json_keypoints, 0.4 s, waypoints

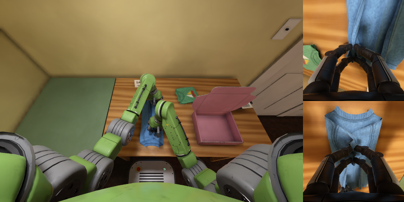R 346 -15 53, 0 18 -98, 0 98 18, 0, tips 18 -7 147, 18 8 146, -18 5 147, -18 -9 147. L 545 -52 36, 1 -29 -96, 0 96 -29, 0, tips 19 6 148, 18 -9 149, -18 -7 149, -18 7 147. Base. Head 0 57. Camera 103 0 753, 54 0 -84, 0 -100 0
{"right": {"points": [346.4, -36.7, 170.9, 346.3, -25.1, 51.1, 346.4, -5.5, 54.6], "thumb": [17.6, -6.6, 147.1], "index": [18.4, 8.1, 146.1], "middle": [-18.4, 5.3, 146.7], "ring": [-18.4, -9.2, 147.3]}, "left": {"points": [544.5, -17.0, 150.2, 545.1, -42.8, 32.6, 545.1, -61.9, 38.5], "thumb": [18.9, 6.3, 148.2], "index": [18.4, -9.2, 148.7], "middle": [-18.4, -6.6, 148.6], "ring": [-18.4, 7.4, 147.3]}, "base": [0.0, 0.0, 0.000], "head": [0.000, 0.998]}

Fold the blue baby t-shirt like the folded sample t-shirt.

{"right": {"points": [345.7, -32.1, 146.6, 346.3, -17.0, 27.1, 346.4, 2.6, 31.3], "thumb": [18.0, 23.7, 127.5], "index": [18.4, -31.3, 118.6], "middle": [-18.4, -34.4, 117.1], "ring": [-18.4, 31.6, 117.6]}, "left": {"points": [544.4, -9.0, 140.6, 544.7, -40.6, 24.4, 544.8, -59.4, 31.3], "thumb": [18.9, -25.9, 126.8], "index": [18.4, 36.6, 115.2], "middle": [-18.4, 38.5, 114.9], "ring": [-18.4, -34.8, 116.8]}, "head": [0.002, 0.998]}
